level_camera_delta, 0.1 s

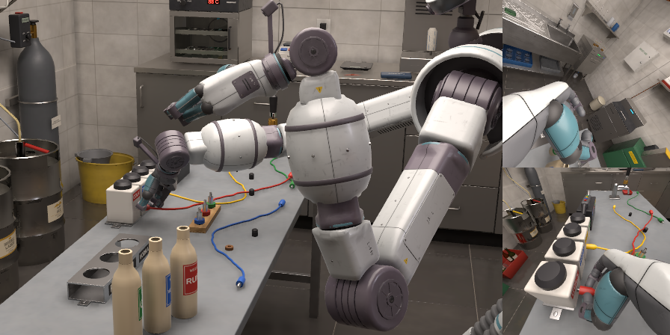R -295 745 2072, -51 86 -4, 32 24 92, 2, tips 24 41 132, 27 71 134, 9 56 78. L -120 282 1341, -71 39 58, 51 -27 81, 20, tips 24 -30 133, 25 -87 135, 9 -54 93. Base. Camera 1586, 0 28 96, 100 -1 0

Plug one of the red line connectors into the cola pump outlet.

R491501501499502499498t506527485i506475484m500500500 L499501500500500500499t500500500i500500500m500500501 B500500500
